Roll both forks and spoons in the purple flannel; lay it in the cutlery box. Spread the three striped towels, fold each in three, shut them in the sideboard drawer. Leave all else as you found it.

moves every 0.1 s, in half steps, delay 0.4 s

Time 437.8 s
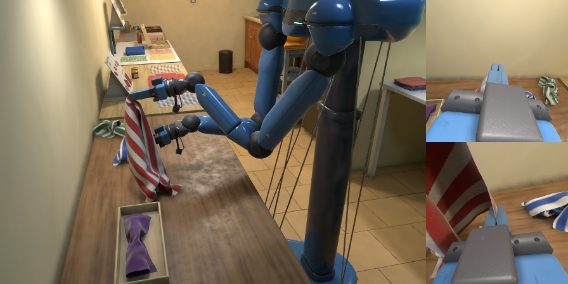C525 R422656572408534482480500598006e551648610 L425599558402520501501500600003e539636528

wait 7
R502496501504500501500 L502498497
R502490504509498502500 L503496492
R504482505516494502500 L505492486500498500500
R506474509524490505500 L509488482500496500500
R506466512528490506500 L510486477500496500500
R506460512532488507500 L512484474500496500500
R506454512534488508500 L513482472500496500500
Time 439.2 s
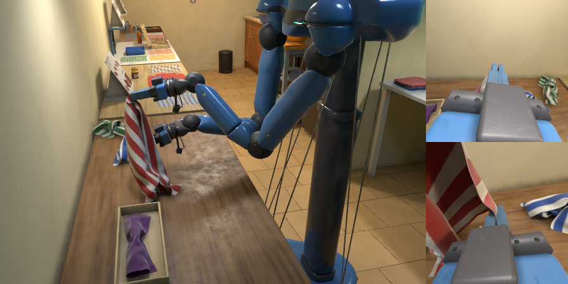C525 R423655573408534482479495598006e551648610 L426599557402520501501500600003e539636528

R506450512534488508500 L513482472498494499500
R506448512535488506500 L512482474500494500500
R509446512535488506500 L514480475500496500500
R509444512534488508500 L514480475500496500500
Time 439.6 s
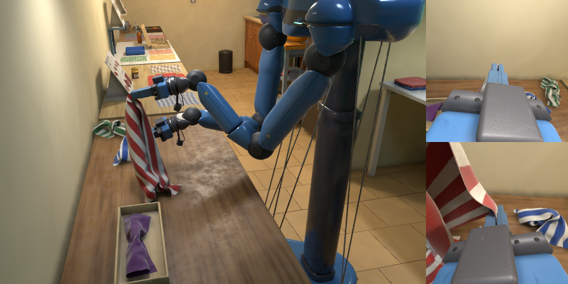C525 R424647575408534482471472592006e551648610 L428595552402520498498500600003e540636527

R507440510534488508500 L515478474500494500500
R508438509534488508500 L514478475500494500500
R508436509533488510500 L514476475499496502500
R508432509532490511500 L514476475499496502500
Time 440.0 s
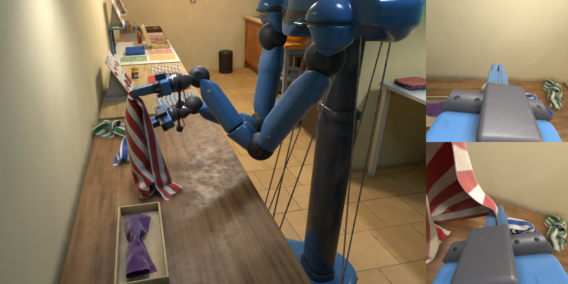C525 R425637577408534482466450580006e550648610 L430592547402521495494500600003e539636526

R510426507533490512500 L515476476500494503500
R510422507533490512500 L518474476500494503500
R510418507532490514500 L518472476500496500500
R510414507532490514500 L517470478500496500500
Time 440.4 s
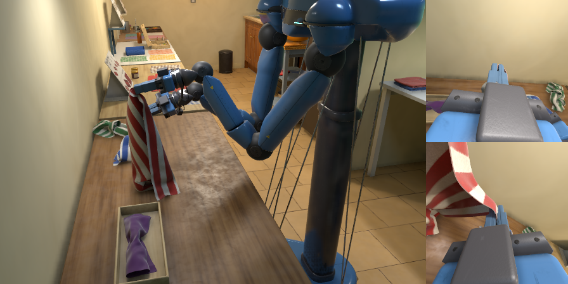C525 R427621580407532482463427558006e545647609 L434586540403520490490500600003e538636525

R510412507533490512500 L517470478499494502500
R512408507535490514500 L517470478499494502500
R512408507532492514500 L517470478500494503500
R511414506529492512500 L517470480
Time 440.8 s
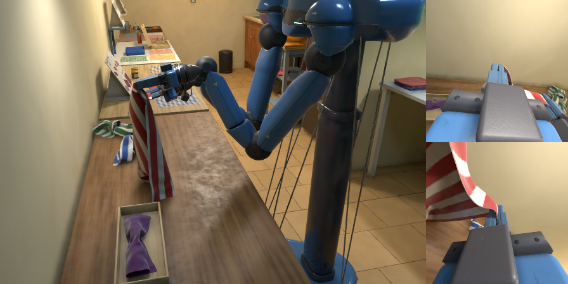C525 R429606581406528482467413537006e539646607 L437581535403519487487500599003e537635525

R509424504526492509500 L515476484500496500500
R506444502517494508500 L511482488500496500500
R504466501509498504500 L506488492
R502484501
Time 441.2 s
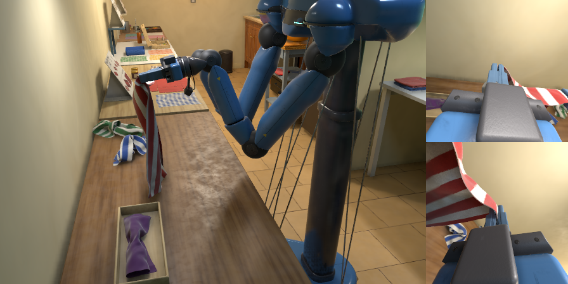C525 R432586583404523482475404511006e526641604 L441575530403518483483500599003e535634526

R500496500502500501500
hold
hold
hold
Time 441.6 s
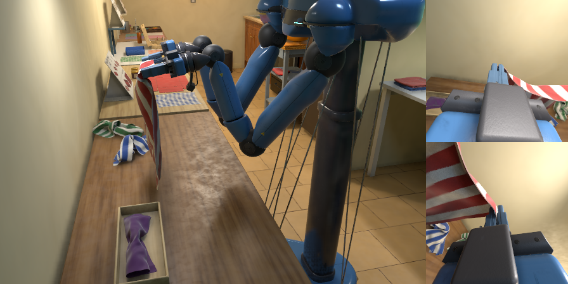C525 R433573584404521481480402497006e516636602 L443571528403518481481500598003e532632526

hold
hold
hold
hold
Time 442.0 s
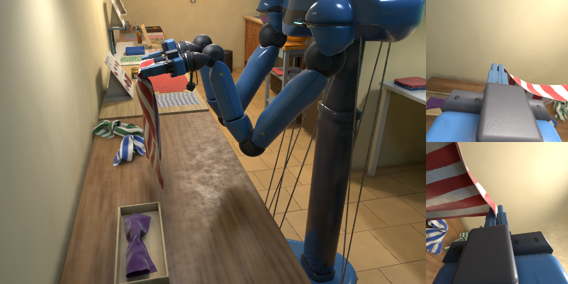C525 R433573584404520481480402496006e516636601 L443571527403517481481500598003e532632526

hold
hold
hold
hold
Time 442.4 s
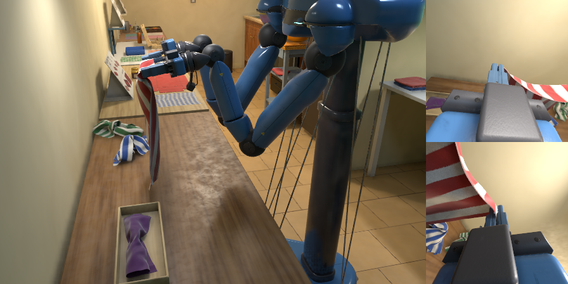C525 R433573584404520481480402496006e516636601 L443571528403518481481500598003e532632526

hold
hold
hold
hold
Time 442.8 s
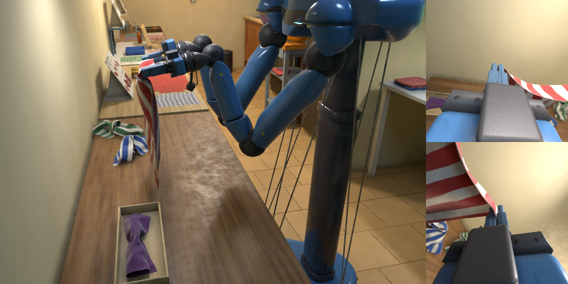C525 R433573584404520481480402496006e516636601 L443571528403518481481500598003e532632526

hold
hold
hold
hold
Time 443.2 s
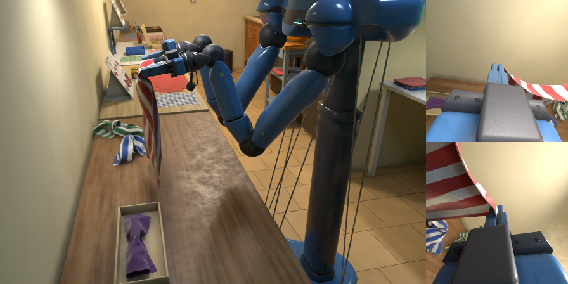C525 R433573584404520481480402496006e516636601 L443571528403518481481500598003e532632526

hold
hold
hold
hold
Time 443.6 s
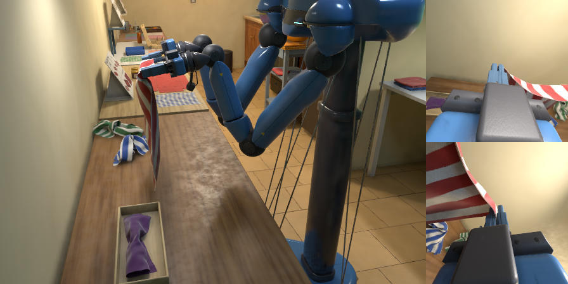C525 R433573584404520481480402496006e516636601 L443571528403518481481500598003e532632526

hold
hold
hold
hold
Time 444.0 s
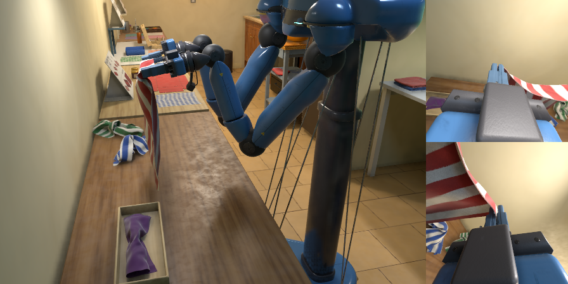C525 R433573584404520481480402496006e516636601 L443571528403518481481500598003e532632526

hold
hold
hold
hold
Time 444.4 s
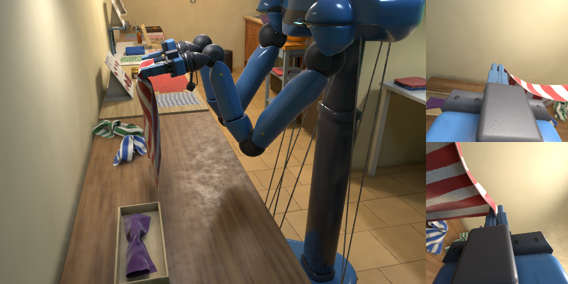C525 R433573584404520481480402496006e516636601 L443571528403518481481500598003e532632526

hold
hold
hold
hold
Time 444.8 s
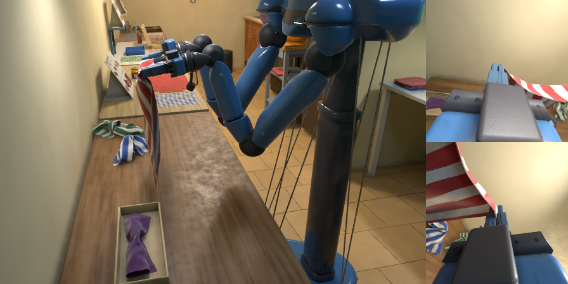C525 R433573584404520481480402496006e516636601 L443571528403518481481500598003e532632526

hold
hold
hold
hold
hold
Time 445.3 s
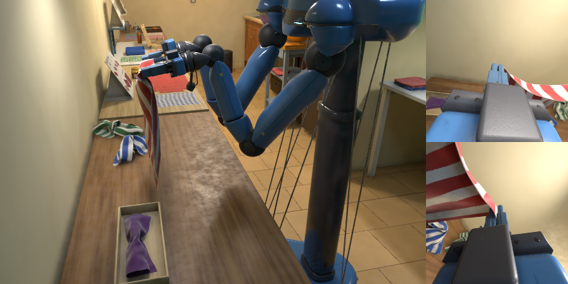C525 R433573584404520481480402496006e516636601 L443571528403518481481500598003e532632526

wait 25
B499499500
B494498500
L502498501 B485497500
B475496500
B466495500
B458493500
B451492500
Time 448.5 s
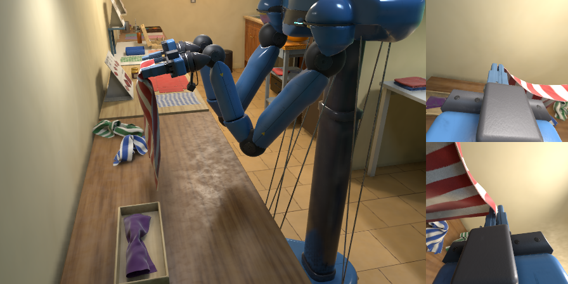C525 R435574585404521481480402496006e519636603 L445571528403518481481500598003e535632527

B446491501
B441490501
B437489500
B435489500
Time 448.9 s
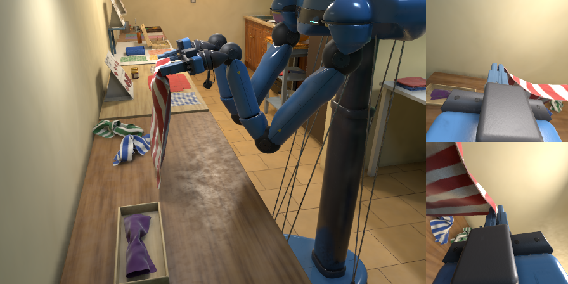C525 R453573591404520481480402496006e536636609 L463571535403518481481500598003e552632534

B434489500
B435489501
B437489501
B440489500
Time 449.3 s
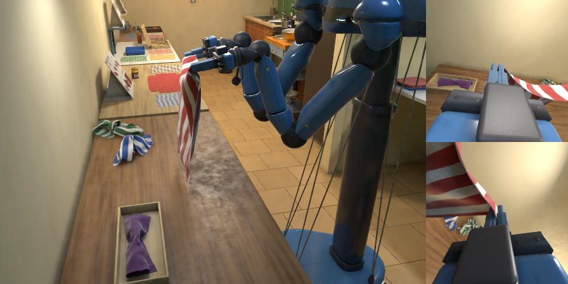C525 R476573600404521481480402496006e555636616 L486571544403518481481500598003e572632541

B445490500
B451492500
B457493500
B465494500
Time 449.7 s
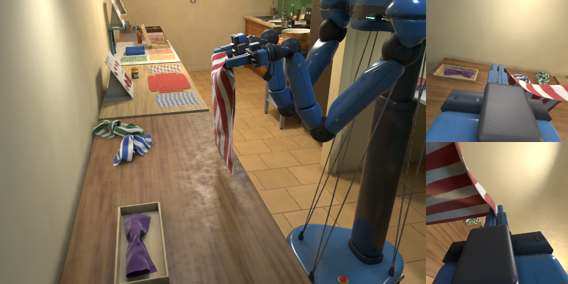C525 R504573610404520481480402496006e583636627 L514570554403517481481500598003e600632551

B474495501
B483497500
B493499500
hold
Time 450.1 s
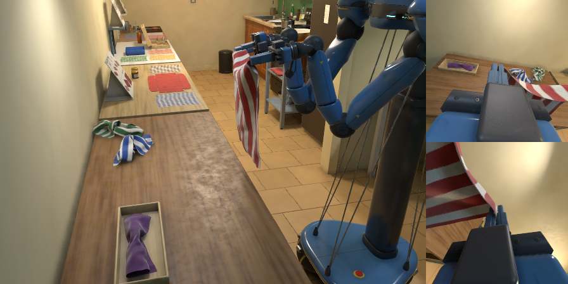C525 R524572618404520481480402496006e604636635 L534570562403517481481500598003e621632560

hold
hold
hold
hold
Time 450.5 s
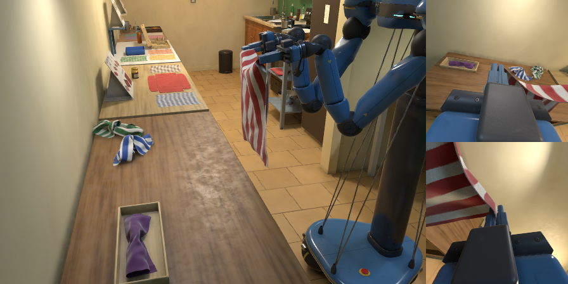C525 R530573620404520481480402496006e611636638 L540570564403517481481500598003e628632563

hold
hold
hold
hold
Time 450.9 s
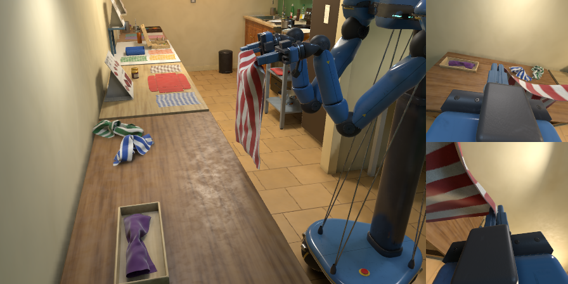C525 R529573620404520481480402496006e611636638 L539571564403518481481500598003e628632563

hold
hold
hold
R500510497501500496500 L502508497500500497500
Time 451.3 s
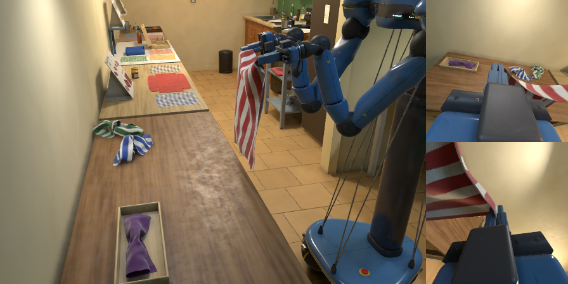C525 R529573620404520481480402496006e611636638 L539571564403518481481500598003e628632563

R500524493502500491500 L500520493502500491500
R502546487503500482500 L502540487504500485500
R503568482506500475500 L504556481504500481500
R503584480507500470500 L504572478505500474500
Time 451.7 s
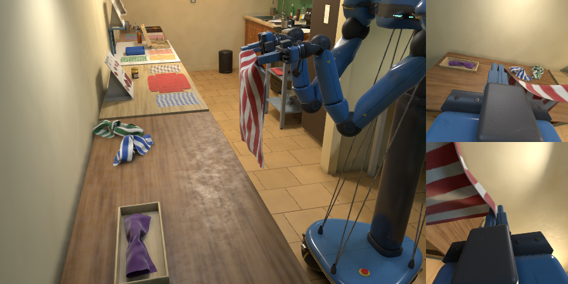C525 R529574620404522481479402496006e611636638 L539571564404518481481500598003e629632562

R502594477506500465500 L505584476506500469500
R501598478508500463500 L504588475506500469500
R503598480509500462500 L502590477506500469500
R503598480508500463500 L501592478507498470500
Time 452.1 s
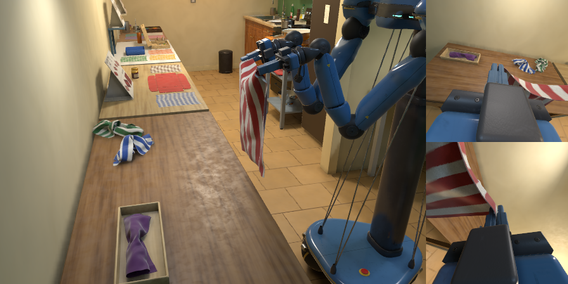C525 R529585617408536482465407493006e614637637 L540581560406530482481500598003e630634560

R503598480508500463500 L500596477506498472500
R506598479508500463500 L497600478505500474500
R504596481508500463500 L494600478505500474500
R502598481508500463500 L490600477506500472500
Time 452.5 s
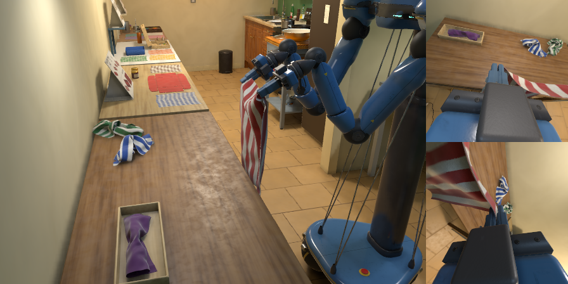C525 R530607612422561485441420488006e617638636 L540601555416552483481500598003e633636555

R499596484508500463500 L486600479506500472500
R497594488508500463500 L482600484506500475500
R493592492506500465500 L478598489505500476500
R484588495506500469500 L473594492504500481500
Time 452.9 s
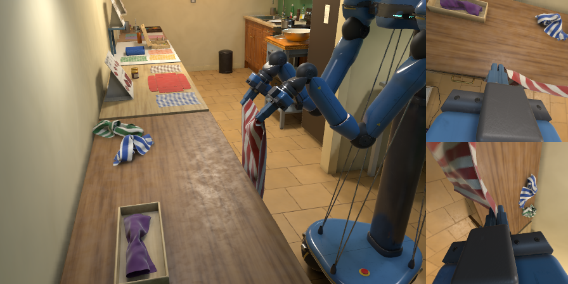C525 R530630607442581489421441484006e617639635 L539624550429569486480500598003e637639551

R475586496505500474500 L464590491504500485500
R465586494505500474500 L456588489504500485500
R459582492505500474500 L451586488502500487500
R454572491504500478500 L450578490501500488500
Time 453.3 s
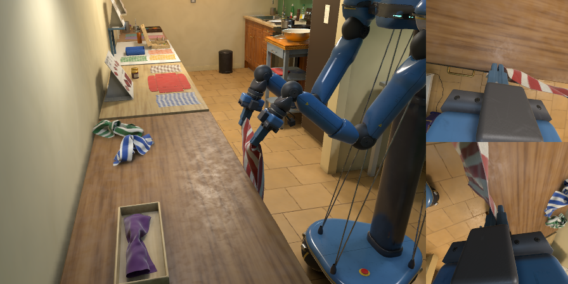C525 R528654605469595495407469482006e612636633 L533649547445583489480500598003e636638548

R458562493503500482500 L454564491503500490500
R469542494502500487500 L465542494502500494500
R482522497500500493500 L480522497500500497500
R493506500 L491506498
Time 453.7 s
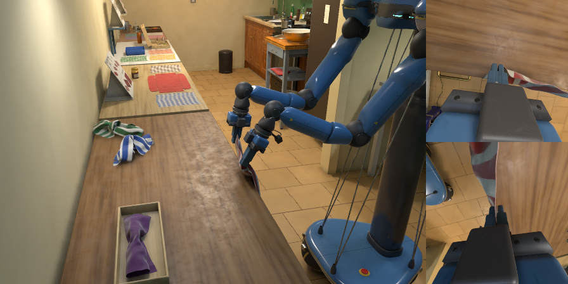C525 R520672603489599498402489481006e600627631 L523669544455589491480500598003e628634546

hold
hold
hold
L500500500
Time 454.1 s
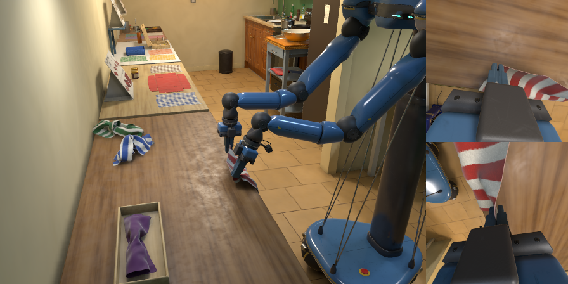C525 R515679602497600499402497481006e593620629 L518676543459591491480500598003e622630546

hold
R498500499
R500498497 L500498497
hold
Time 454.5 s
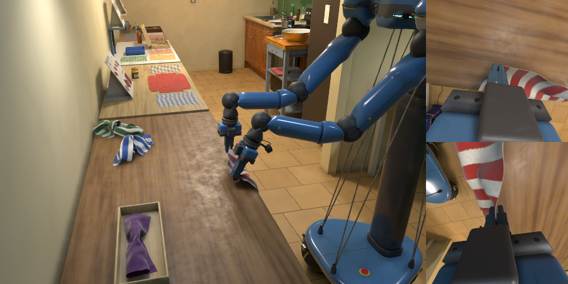C525 R515679602496600499402496481006e593620629 L518676543458590491480500598003e622630546

hold
R500500500 L500500500
hold
hold
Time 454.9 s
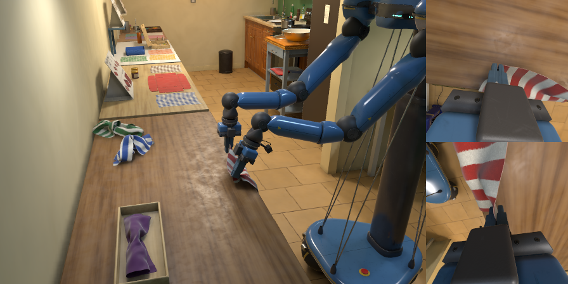C525 R515679602496600499402496481006e593620629 L518676543458590491480500598003e622630546

hold
hold
hold
hold
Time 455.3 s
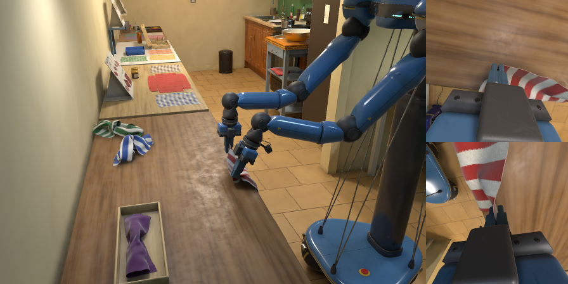C525 R515679602496600499402496481006e593620629 L518676543458590491480500598003e622630546

hold
hold
hold
hold
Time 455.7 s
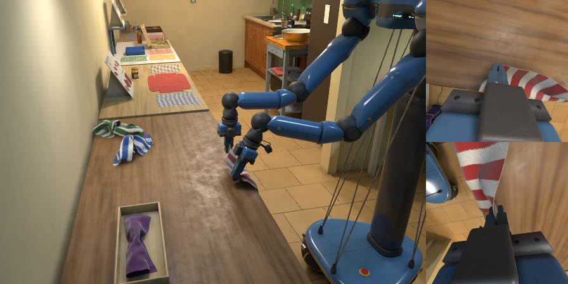C525 R515679602496600499402496481006e593620629 L518676543458590491480500598003e622630546

hold
hold
hold
hold
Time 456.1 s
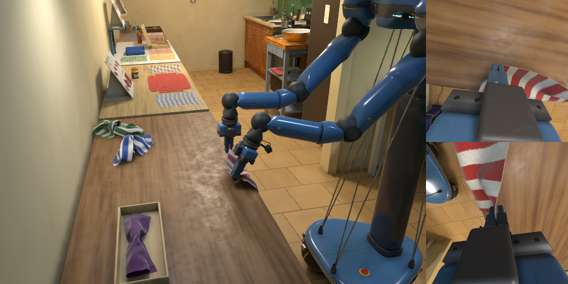C525 R515679602496600499402496481006e593620629 L518676543458590491480500598003e622630546

hold
hold
hold
hold
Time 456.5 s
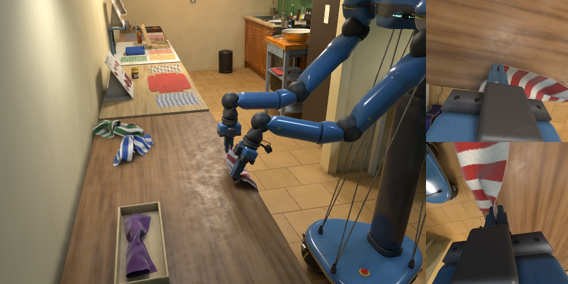C525 R515679602496600499402496481006e593620629 L518676543458590491480500598003e622630546

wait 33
B501500500
B502500500
B504500500
L500500500 B507500500
B510500500
B513500500
B515500500
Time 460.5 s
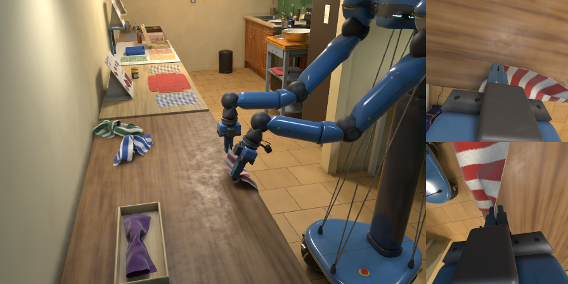C525 R514679602496600499402496481006e592620628 L517676543458590491480500598003e621630546

B517500500
B519500500
B521500500
B523500499
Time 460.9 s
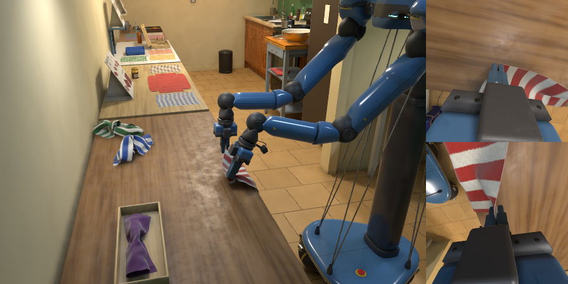C525 R509679601496600499402496481006e586620627 L511676542458590491480500598003e615630545

B525500499
B526501500
B528501500
B530500500
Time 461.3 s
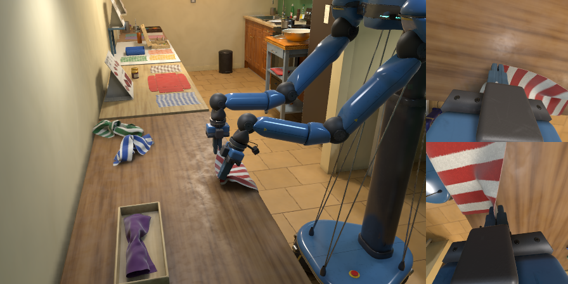C525 R500679599496600499402496481006e577620626 L502676540458590491480500598003e606630543

B531500500
B531500500
B532500499
B532500499
